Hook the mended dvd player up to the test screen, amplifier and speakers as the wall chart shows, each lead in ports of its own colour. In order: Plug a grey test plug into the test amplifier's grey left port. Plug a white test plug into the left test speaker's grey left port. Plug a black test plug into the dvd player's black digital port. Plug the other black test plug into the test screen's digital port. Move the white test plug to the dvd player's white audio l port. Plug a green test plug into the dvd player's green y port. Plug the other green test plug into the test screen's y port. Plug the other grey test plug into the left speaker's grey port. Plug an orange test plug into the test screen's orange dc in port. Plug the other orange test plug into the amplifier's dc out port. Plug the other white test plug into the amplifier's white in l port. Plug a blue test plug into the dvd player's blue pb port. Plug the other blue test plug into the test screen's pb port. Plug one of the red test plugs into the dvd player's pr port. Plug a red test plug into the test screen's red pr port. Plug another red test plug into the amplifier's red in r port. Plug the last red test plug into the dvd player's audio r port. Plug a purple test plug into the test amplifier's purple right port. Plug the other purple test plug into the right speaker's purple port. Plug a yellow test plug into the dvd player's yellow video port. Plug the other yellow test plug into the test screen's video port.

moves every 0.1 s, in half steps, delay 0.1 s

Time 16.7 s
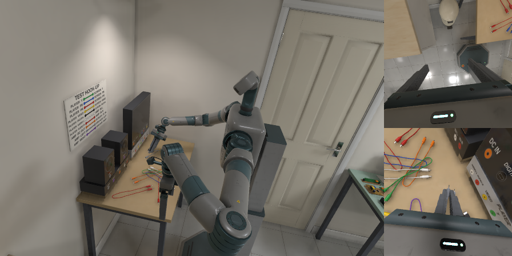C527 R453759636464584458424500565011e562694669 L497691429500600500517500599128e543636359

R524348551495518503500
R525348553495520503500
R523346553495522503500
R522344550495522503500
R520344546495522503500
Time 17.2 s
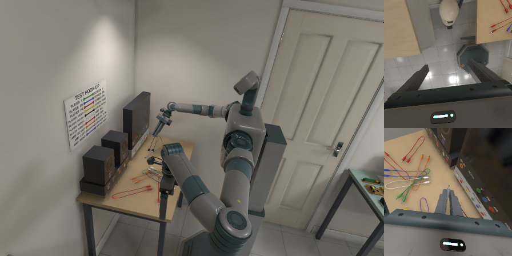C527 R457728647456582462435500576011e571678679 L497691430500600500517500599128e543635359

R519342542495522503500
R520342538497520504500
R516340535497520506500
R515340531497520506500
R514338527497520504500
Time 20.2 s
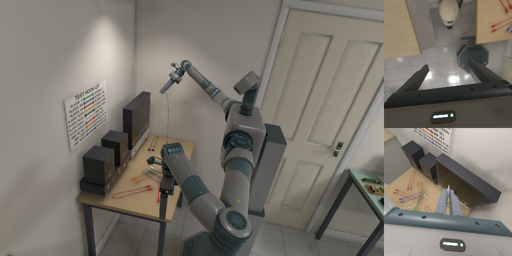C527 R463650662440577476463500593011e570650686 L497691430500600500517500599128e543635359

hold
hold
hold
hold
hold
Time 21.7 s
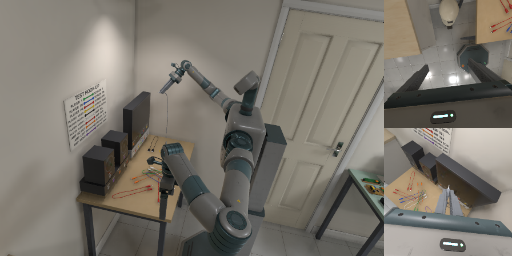C527 R463650662440577476463500593011e570650686 L497691430500600500517500599128e543635359

hold
hold
hold
hold
hold
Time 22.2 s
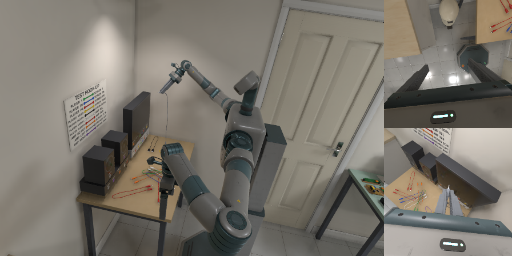C527 R463650662440577476463500593011e570650686 L497691430500600500517500599128e543635359

hold
hold
hold
hold
hold
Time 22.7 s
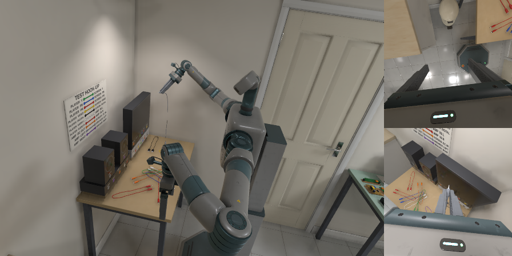C527 R463650662440577476463500593011e570650686 L497691430500600500517500599128e543635359

hold
hold
hold
hold
hold
hold
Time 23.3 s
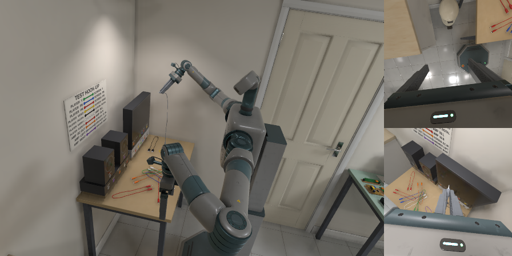C527 R463650662440577476463500593011e570650686 L497691430500600500517500599128e543635359

hold
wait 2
R501496492500502500500
R500498480500504500500
R497498459500506500500
R494498442500508500500
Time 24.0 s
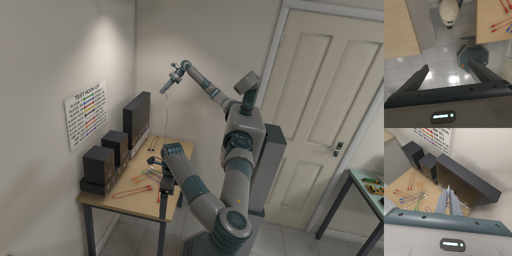C527 R462650660440577477465500594011e569650686 L497691430500600500517500599128e543635359

R493498426500508500500
R490498417500510500500
R491498413500510500500
R491498413500510500500
R491498413498510502500
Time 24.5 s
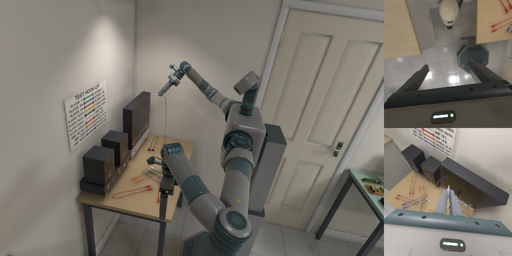C527 R460650644439577482471500596011e561652684 L497691430500600500517500599128e543635359

R491498411498510502500
R491500411498510500500
R491504411500510500500
R488520405500512500500
R486540396500512500500
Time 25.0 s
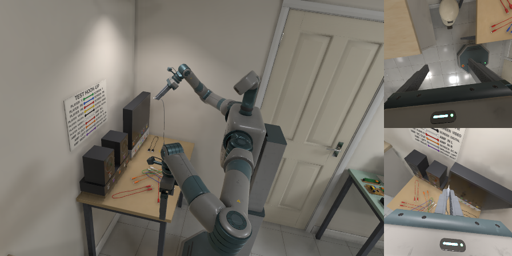C527 R458651626437577486479500598011e547653679 L497691430500600500517500599128e543635359

R484570396500510498500
R481594401
R478610405501506496500
R476612402499506496500
R476606394499506496500
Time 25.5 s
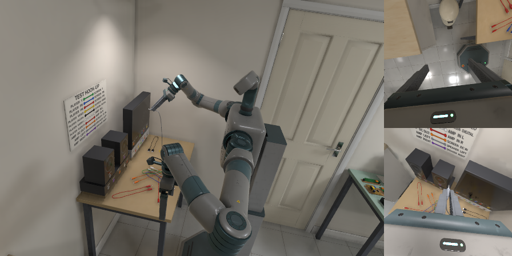C527 R454668605438578491485500599011e533664669 L497691429500600500517500599128e543635359

R473600386501508496500
R470594379501508496500
R469592377501510496500e418542411
R468590379500510498500e424536410
R468590379500510498500e428522412
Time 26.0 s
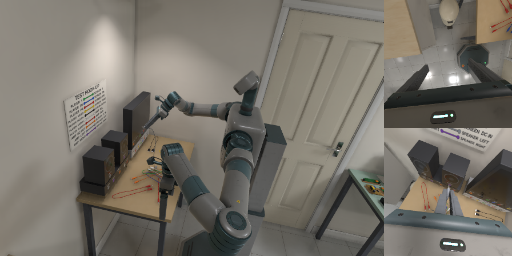C527 R447689581440580495492500600011e517675651 L497691429500600500517500599128e543636359

R468592381498510498500e433522407
R467594385499510496500e440530402
R467600389499510496500e448532402
R466604393499510496500e452526402
R463610400498512498500e460530402
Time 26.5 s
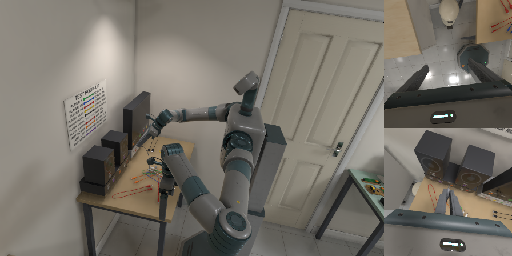C527 R439711553443582500500500600011e504681630 L497691429500600500517500599128e543636359

R462616406498512498500
R460620414498512498500
R457624419498512498500
R456626425500514498500e485534400
R453628431500514498500e481518401
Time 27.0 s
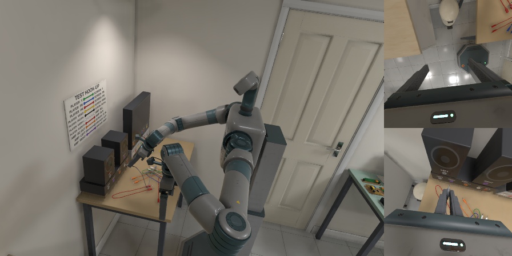C527 R431734536445583505509500600011e500690609 L497691429500600500517500599128e543636359

R448626446498512500500e477500411
R441622463498510500500e484504418
R440606483
R443588498e493504448
R454564506e490494462
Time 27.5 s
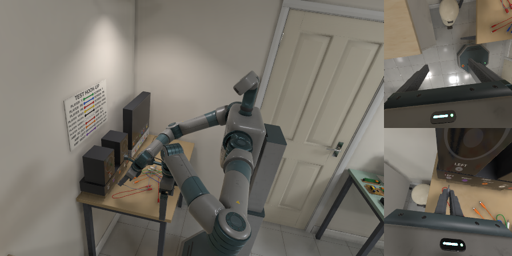C527 R419761526446584509516499599011e497691593 L497691429500600500517500599128e543636359

R466544510e489490472
R480524509498500500500
R491510507
hold
hold
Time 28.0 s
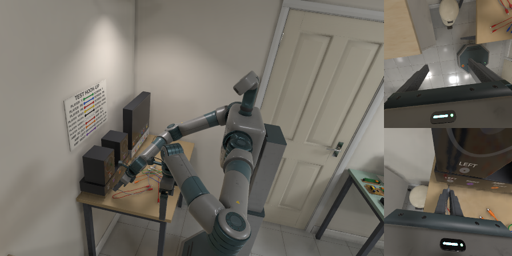C527 R414768527446584509516500599011e496690590 L497691429500600500517500599128e543636359

hold
hold
hold
hold
hold
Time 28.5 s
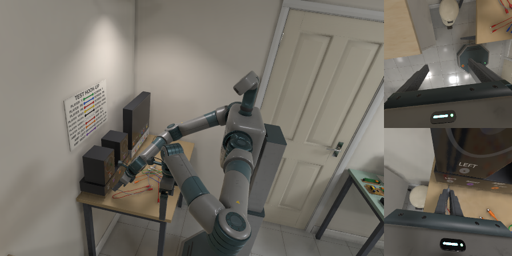C527 R414768527446584509516500599011e496690590 L497691429500600500517500599128e543636359

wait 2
R499496504
R497496506
R493496507
R491498507
R489498504
R487498504
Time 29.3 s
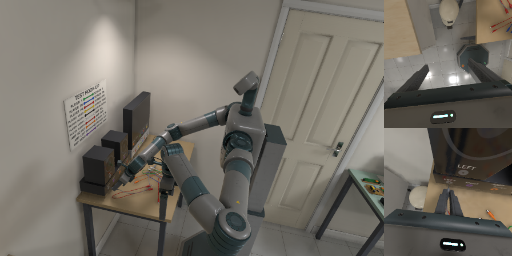C527 R412767528446584509516500599011e496689589 L497691429500600500517500599128e543636359

R487496504
R489496504
R489498504
R489498504
R487496504
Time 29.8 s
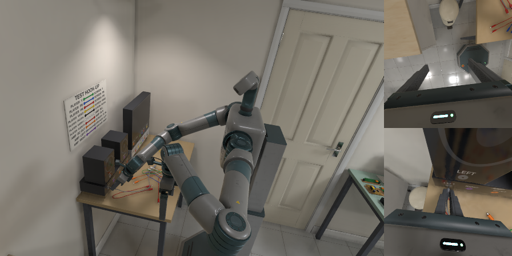C527 R409767528447584509516500599011e495689588 L497691429500600500517500599128e543636359

R485496505
R485496505
R483496505
R481496507
R479498506
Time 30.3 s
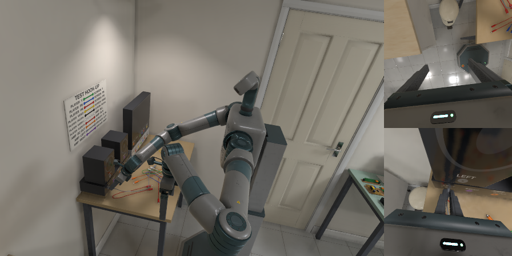C527 R407767528447585509517500599011e495688586 L497691429500600500517500599128e543636359

R481496507
R502498502
R502498502499500504500
hold
hold
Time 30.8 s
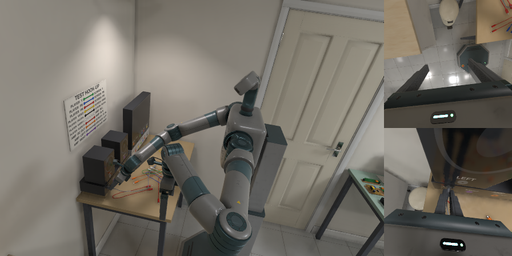C527 R407768528447584509517500599011e495688587 L497691429500600500517500599128e543636359

hold
hold
R500496502502500502500
R502496502
hold
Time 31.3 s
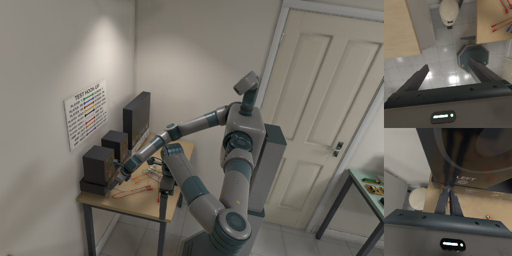C527 R407768528447584509517500599011e495688586 L497691429500600500517500599128e543636359

hold
hold
R502496502500500502515
R502496502500500502514
hold
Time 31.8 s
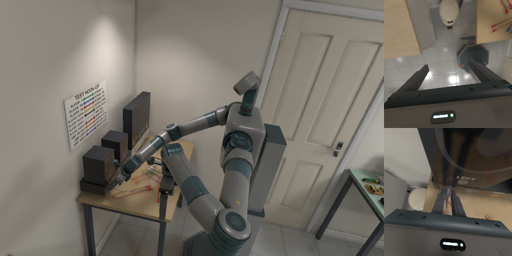C527 R407767529446584509517500599025e495688587 L497691429500600500517500599128e543636359

hold
hold
hold
R508490501
R516476499
R535458498500502500500
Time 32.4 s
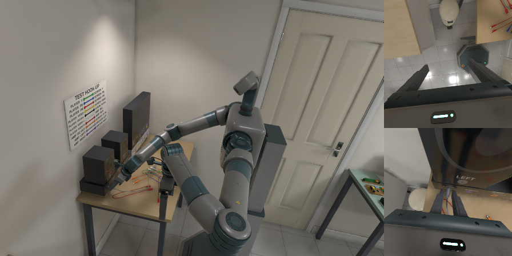C527 R408766529446584509517500599025e495688588 L497691429500600500517500599128e543636359

R555440499500506500500
R580438516500518500500
R601452540500532500500e508502548
R615474563500548500500e508498548
R618494580500558500500e503492541
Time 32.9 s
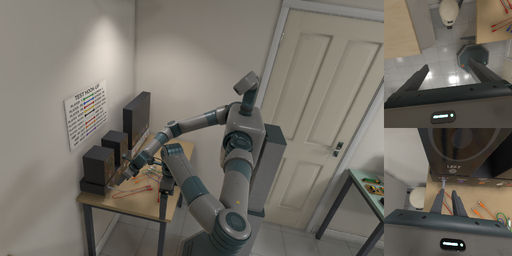C527 R424757533448584517531501595025e496687598 L497691429500600500517500599128e543636359

R614504591500564498500e496476536
R605510598500568498500e490464533
R591512605502572498500e485454528
R576512613502574498500e489464527
R560514620502576498500e495470530
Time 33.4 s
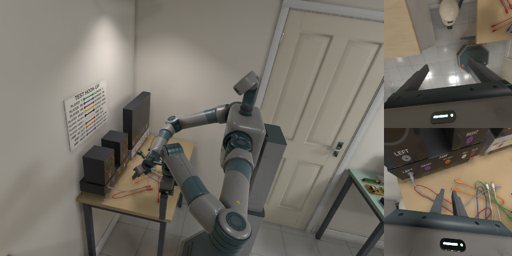C527 R444758553461584539571501570025e494681606 L497691429500600500517500599128e543636359

R549514624500578498500e502480535
R545514626500578498500e511494541
R550512622500578498500e520510546
R556512619500576498500e529520554
R562512612502572500500e533522556
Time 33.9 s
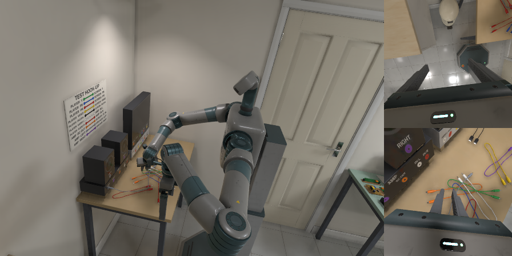C527 R453762579488584553598500522025e497680616 L497691429500600500517500599128e543636359

R560520600502564500500
R551532582502552500500
R537542557500536500500
R521544532500520498500
R510534514
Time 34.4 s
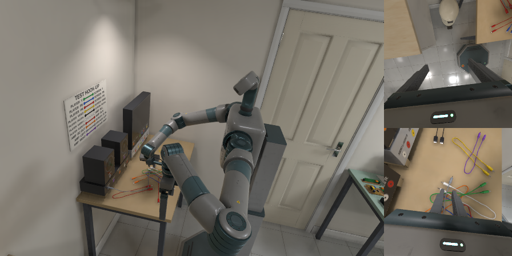C527 R462768595507584554599500487025e503685625 L497691429500600500517500599128e543636359

hold
R502508500
R502502502500500502500
hold
hold
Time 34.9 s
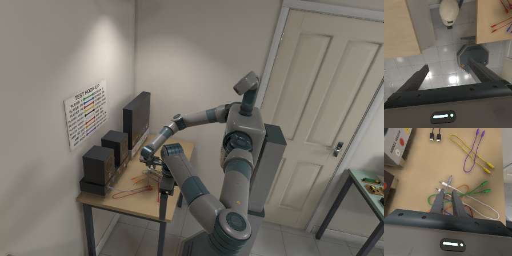C527 R463771595508583554599500486025e504687624 L497691429500600500517500599128e543636359

hold
hold
R504488501500494500500
R508478501500486500500
R511474504500472500500
R517478507500456500500
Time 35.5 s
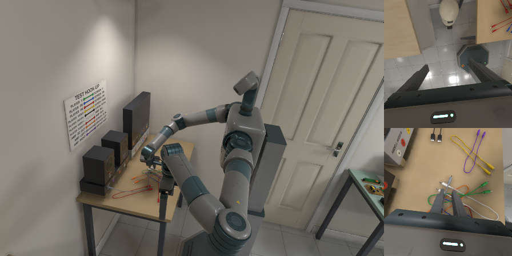C527 R463769595505584555600500490025e504685626 L497691429500600500517500599128e543636359

R523484510500440500500
R527488511500428500500
R529488511500422500500
R529488511500418500500e527458568
R530488511500418500500
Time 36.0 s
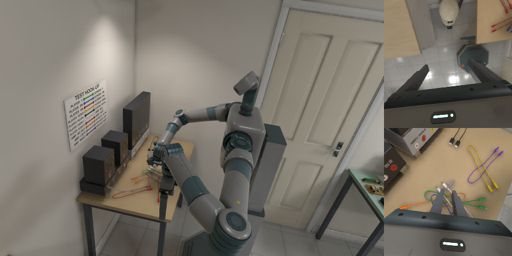C527 R467766597480583551593501536025e509680639 L497691429500600500517500599128e543636359

R529488511500418500500
R531490509500420498500
R529494509500426498500e543456568
R525508506500436498500e541470556
R519524505500448500500e535482543
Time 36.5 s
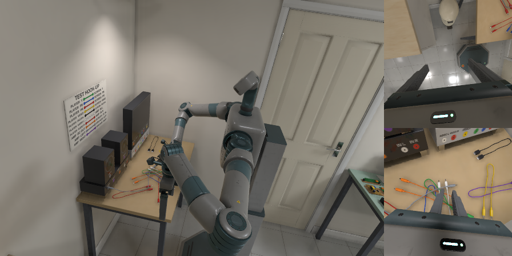C527 R473765599455583532558500581025e517671653 L497691429500600500517500599128e543636359

R513536504498468500500e524500523
R508536503498484500500
R504524503
hold
hold
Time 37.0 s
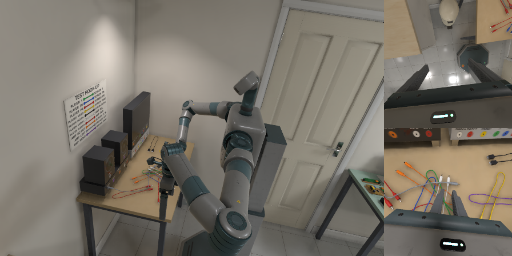C527 R475771599450584523542500591025e520672656 L497691429500600500517500599128e543636359

R502500500
hold
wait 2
R489502506500500500495
R475504514
R458506521
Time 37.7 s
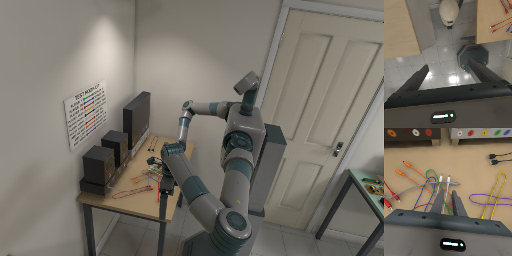C527 R473771600450584523542500591020e520671656 L497691429500600500517500599128e543636359

R447508525e492488499
R442512528e489486496
R442516528e487490492
R449524526e490500490
R460532521e492510488
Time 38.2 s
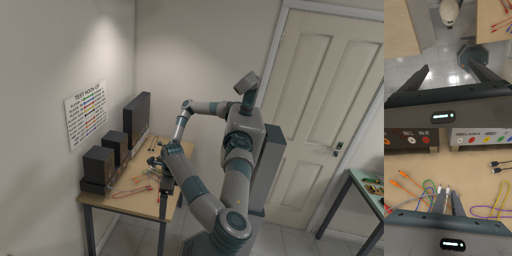C527 R461775605451584523542500591020e518670655 L497691429500600500517500599128e543635359

R473534514e494518487
R486528508e496516489
R495518503e497512491
Re499506496
R502502502
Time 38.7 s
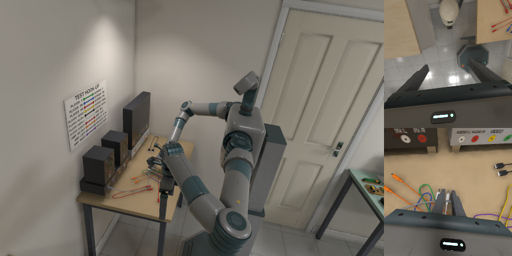C527 R457780607450584523542500591020e518672653 L497691429500600500517500599128e543636359

hold
hold
R502498502500500502480
hold
R502498500
R502498500500500500500
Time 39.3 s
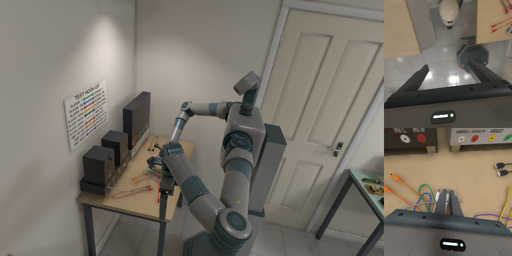C527 R457780607450583523542500591011e518672653 L497691429500600500517500599128e543636359

hold
hold
R500492502
R495482503
R484480509
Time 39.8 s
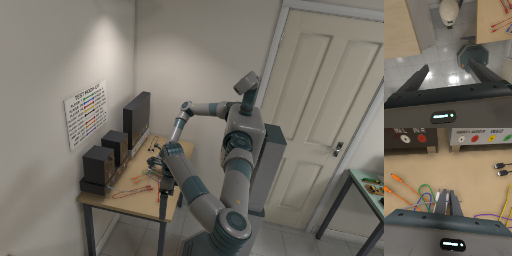C527 R457779607450584523542500591011e518672654 L497691429500600500517500599128e543636359

R466486518
R462500520e489490494
R469512515e488496490
R484514509
hold
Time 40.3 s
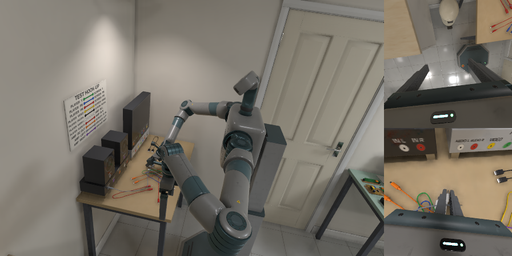C527 R451780610450584523542500591011e516670653 L497691429500600500517500599128e543636359

hold
hold
R502500502
hold
hold
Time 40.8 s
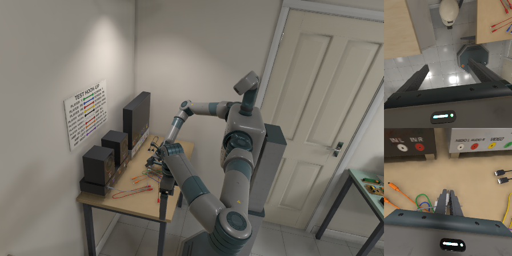C527 R450780610450584523542500591011e516670653 L497691429500600500517500599128e543636359

hold
hold
hold
hold
R502498500500500500514
hold
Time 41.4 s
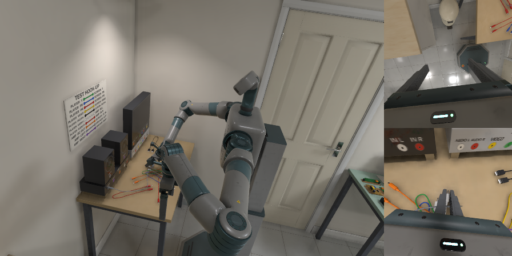C527 R450780610450584523542500591020e516671652 L497691429500600500517500599128e543636359

hold
hold
hold
hold
R504498501
R511498496
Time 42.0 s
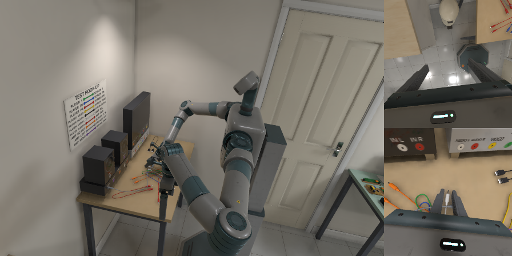C527 R450780610450584523542500591025e516670652 L497691429500600500517500599128e543636359

R519498493
R526498490
R526498490
R519498493
hold
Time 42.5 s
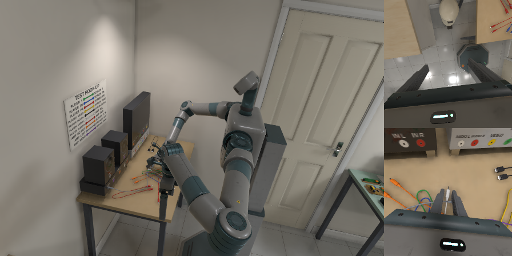C527 R454780608450584523542500591025e517672653 L497691429500600500517500599128e543636359

hold
hold
hold
R502498502500500500475
hold
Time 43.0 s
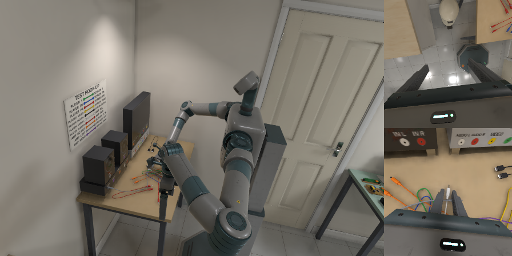C527 R455780608450584523542500591011e517672653 L497691429500600500517500599128e543636359

hold
hold
hold
hold
R502490500
R502474500
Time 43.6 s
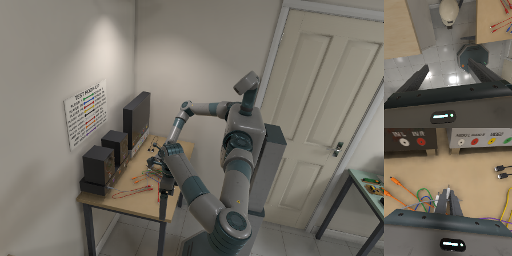C527 R455780608450584523542500591010e517671653 L497691429500600500517500599128e543636359

R501450496e496470510
R500424486500498500500e492454511
R495408460500496500500e478450498
R491408425500492500500e459454477
R484416392500490500500e442466451
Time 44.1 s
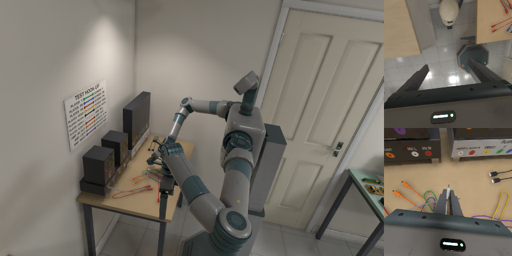C527 R453764600449583521539500592010e515663654 L497691429500600500517500599128e543636359

R480428371500488500500e429476429
R480436360500488500500e425482416
R478440358500486500500e427484408
R476442358500486500500e428482400
R472442359500486500500e434480401
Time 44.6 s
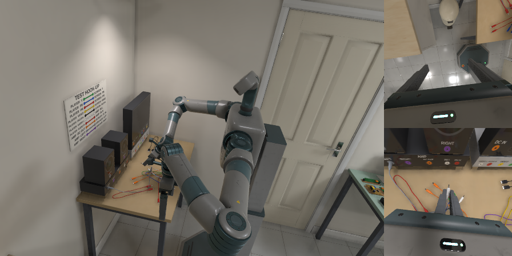C527 R449752574448583518532500595010e500659637 L497691429500600500517500599128e543636359

R461444363500486500500e439478398
R446444367498486500500e443474395
R431444372498486500500e449470396
R419446380498488502500e455474395
R409460395500488502500e464482402
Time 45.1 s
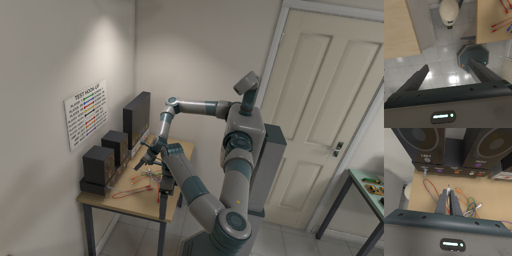C527 R437741546447584513522500597010e489653615 L497691429500600500517500599128e543636359

R400486411498490502500e472498406
R401514438498492502500
R414538469498494502500
R434550493
R454546506
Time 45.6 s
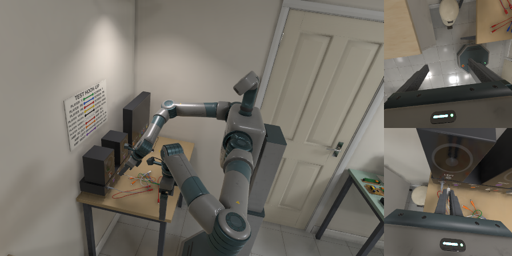C527 R418744533447584509517500598010e485656600 L497691429500600500517500599128e543636359

R472532507
R489518506
hold
hold
hold
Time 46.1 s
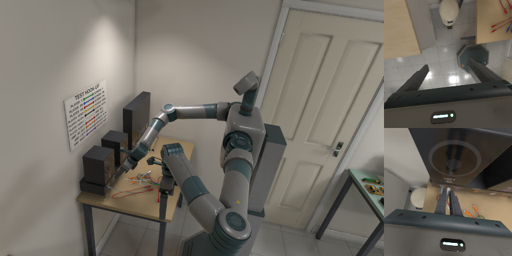C527 R415748533446584509517500599010e486659599 L497691429500600500517500599128e543636359

hold
hold
hold
hold
hold
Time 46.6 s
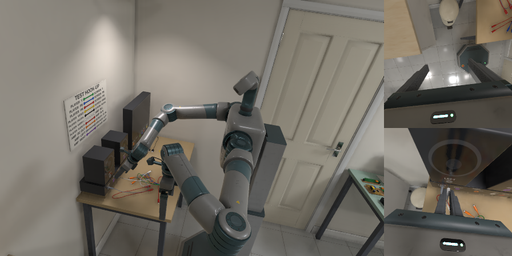C527 R415748534446584509517500599010e486659599 L497691429500600500517500599128e543636359

hold
hold
hold
hold
hold
